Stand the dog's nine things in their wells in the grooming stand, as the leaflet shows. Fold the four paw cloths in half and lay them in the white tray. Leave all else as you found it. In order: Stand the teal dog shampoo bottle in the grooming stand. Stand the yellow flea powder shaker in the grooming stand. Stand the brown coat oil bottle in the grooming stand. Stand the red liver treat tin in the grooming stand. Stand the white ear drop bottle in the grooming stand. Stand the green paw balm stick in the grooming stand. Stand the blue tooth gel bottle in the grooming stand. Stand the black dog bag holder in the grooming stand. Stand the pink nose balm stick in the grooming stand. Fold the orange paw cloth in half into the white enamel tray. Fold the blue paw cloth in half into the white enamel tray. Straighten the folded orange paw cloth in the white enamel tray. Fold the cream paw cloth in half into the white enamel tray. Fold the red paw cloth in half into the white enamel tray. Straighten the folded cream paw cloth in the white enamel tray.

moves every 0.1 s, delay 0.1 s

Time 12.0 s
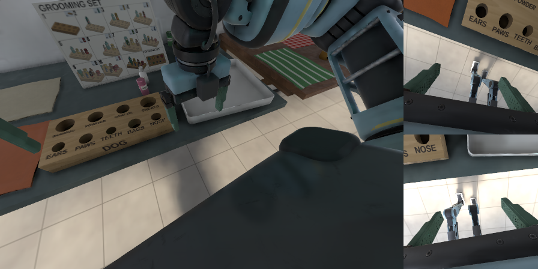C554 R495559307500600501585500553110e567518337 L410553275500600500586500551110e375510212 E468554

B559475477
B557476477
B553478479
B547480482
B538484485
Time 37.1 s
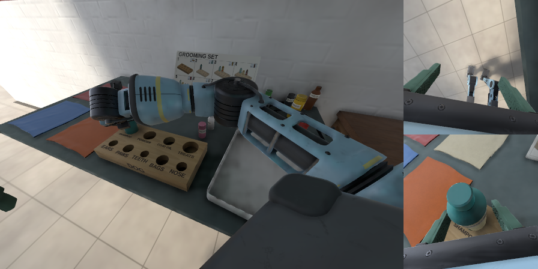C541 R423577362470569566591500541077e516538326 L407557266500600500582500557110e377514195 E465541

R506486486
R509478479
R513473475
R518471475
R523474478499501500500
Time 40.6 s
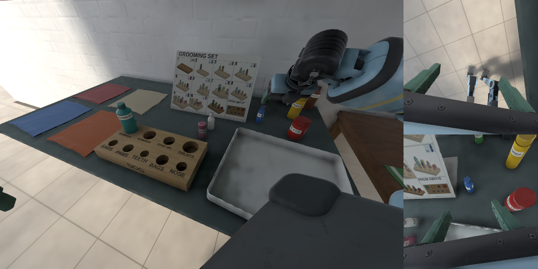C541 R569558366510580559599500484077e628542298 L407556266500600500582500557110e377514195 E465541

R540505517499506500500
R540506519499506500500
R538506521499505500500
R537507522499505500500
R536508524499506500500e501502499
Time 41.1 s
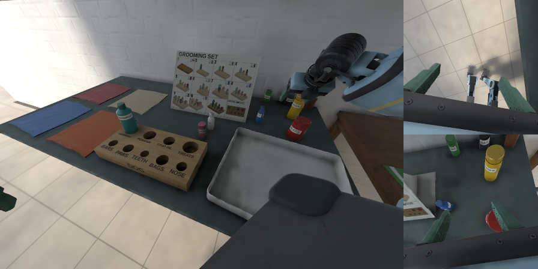C541 R590562376515581556597500474077e632543292 L407557266500600500582500557110e377514195 E465541

R536509524499506500500e500502502
R532508523499505500500e499500503
R528506520500504500500e499498505
R521505516500503500500e498499505
R515504511500502500500e499499504
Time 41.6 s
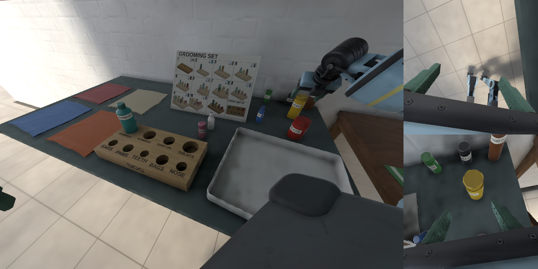C541 R608565388520582553594500465077e631543294 L407556266500600500582500557110e377514195 E465541

R508502506e500499503
R502500502500501500500e500500501
Re500500501
hold
R500501500
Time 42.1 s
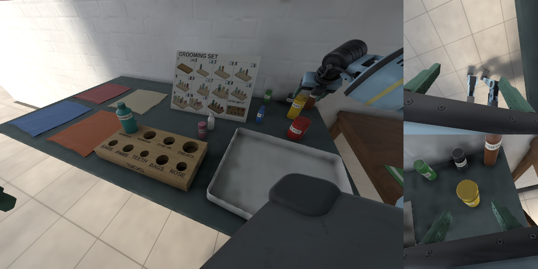C541 R611566391520583552593500463077e630543294 L407557266500600500582500557110e377514195 E465541

R501505503
R502509506
R504514510
R505518513
R505520514
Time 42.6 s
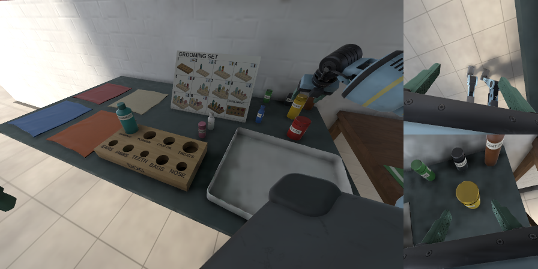C541 R612571394520583552593500463077e630543296 L407557266500600500582500557110e377514195 E465541

R506521514
R505519513
R504516512500499499500
R504512509
R503509506
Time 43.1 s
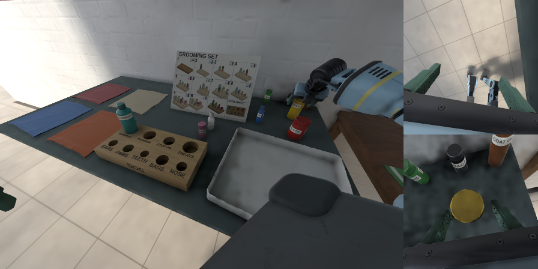C541 R615581401521583552593500464077e627542300 L407557266500600500582500557110e377514195 E465541

R501505503
R500501501
hold
hold
R500500500500500500496
hold
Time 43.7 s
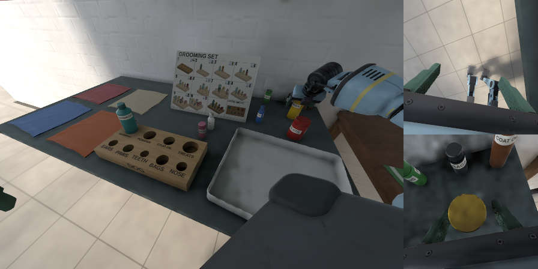C541 R615583403521583552593500464077e627542300 L407557266500600500582500557110e377514195 E465541

R500500500500500500496
hold
R500500500500500500496
hold
R500500500500500500496
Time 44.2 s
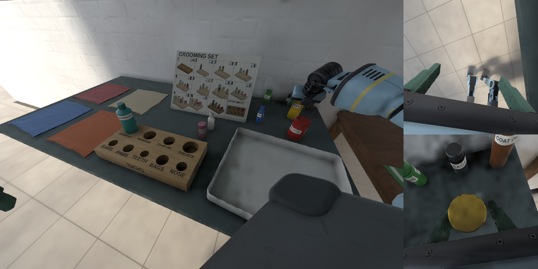C541 R615583403521583552593500464065e627542300 L407557266500600500582500557110e377514195 E465541

hold
R500500500500500500496
hold
R500500500500500500496
hold
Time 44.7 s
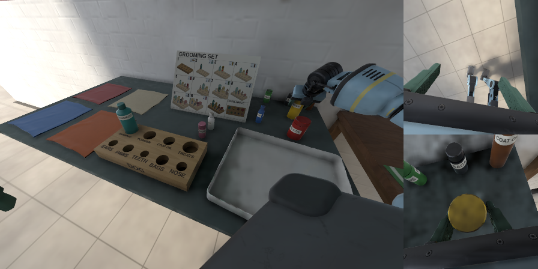C541 R615583403521583552593500464053e627542300 L407557266500600500582500557110e377514195 E465541

R500500500500500500496
hold
R500500500500500500496
hold
R500500500500500500496
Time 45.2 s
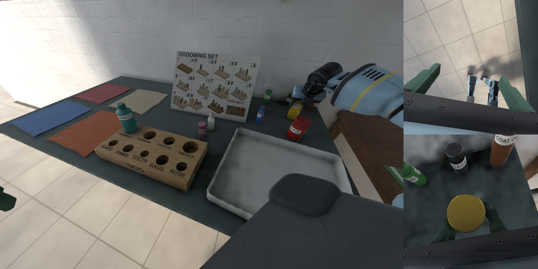C541 R615583403521583552593500464047e627542300 L407557266500600500582500557110e377514195 E465541

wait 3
R500491500
R499480499
R495469498
R490461496
R484461491
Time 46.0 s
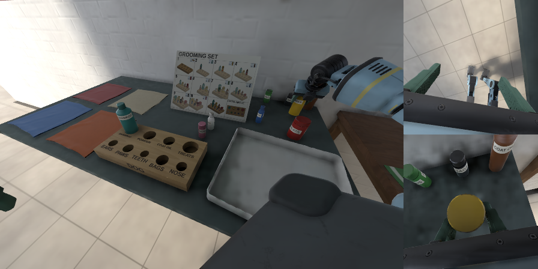C541 R614573402520583552593500464047e626541301 L407557266500600500582500557110e377514195 E465541

R478466487
R473472483
R469477480500500501500
R467485478
R465493477500499500500
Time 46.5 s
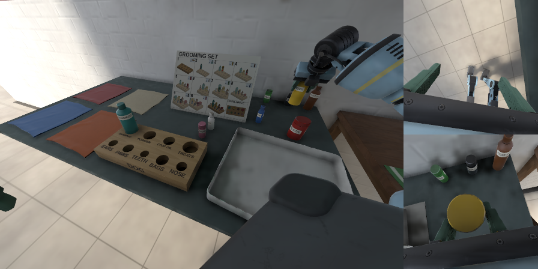C541 R600557393520582553593500464047e626540302 L407557266500600500582500557110e377514195 E465541

R464498476500497500500
R464500475500495500500
R464500474499493500500e500503500
R464500474499491501500e499503501 Le499502500
R463500474500489501500
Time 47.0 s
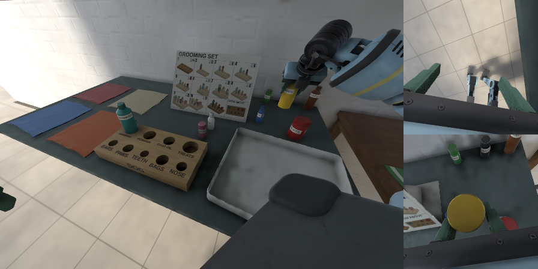C541 R581555379516582554596500472047e626540302 L408556266500600500582500557110e377514195 E465541

R463499474500488500500
R463501475499487500500
R462500476499487501500
R461500477500487500500
R460500478500486500500
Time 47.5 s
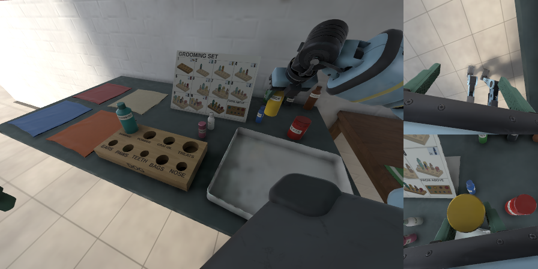C541 R560556365503583556600500495047e623539305 L407556266500600500582500557110e377514195 E465541

R459500480500486500500
R458499482500486501500
R456499486500486501500e483490518 Le500500499
R456500489500487500500
R456500491500488500500
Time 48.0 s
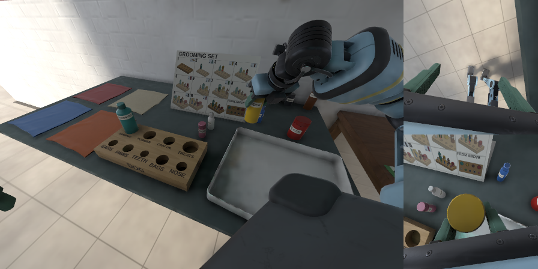C541 R537556355488582556598500521047e615535314 L407556266500600500582500557110e377514195 E465541

R455503492499488500500
R455503494500489500500
R456503495500489500500
R456504495500489501500e470493517
R455505495500489501500e469493516
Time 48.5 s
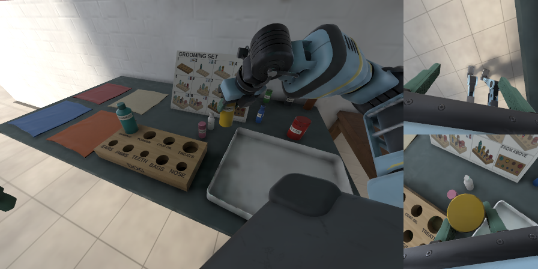C541 R513558351477583551591500542047e599531325 L407557266500600500582500557110e377514195 E465541

R455505496500489500500e468493515
R456507498500490500500
R456507499501490501500
R456507500501490501500
R457507501500490500500
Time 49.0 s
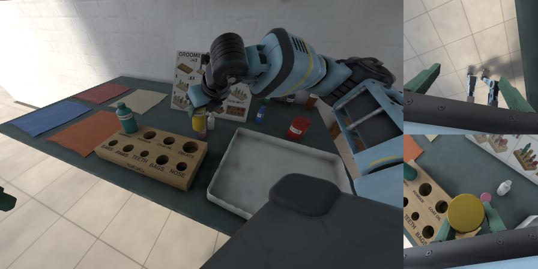C541 R488561350467582546581500559047e580529333 L407557266500600500582500557110e377514195 E465541

R457507502500490500500
R460507503500491500500
R466506504500492500500
R474504503500494501500
R481503502500496501500
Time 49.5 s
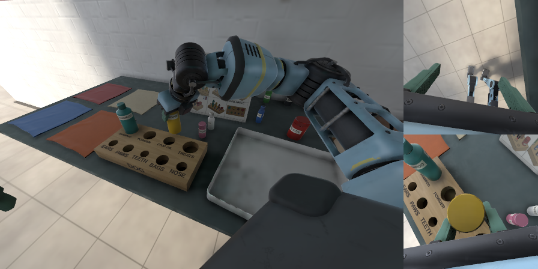C541 R467565352460583539570500572047e564531336 L407557266500600500582500557110e377514195 E465541

R490502501
hold
hold
hold
R495499500
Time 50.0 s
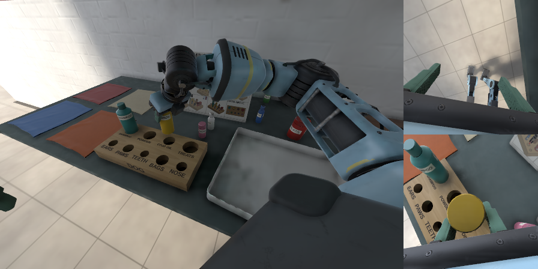C541 R463566352458583538568500573047e562531336 L407557266500600500582500557110e377514195 E465541

R489500501
R482502501501500500500e483496500
R478504501
R476504501
R477506500500499500500
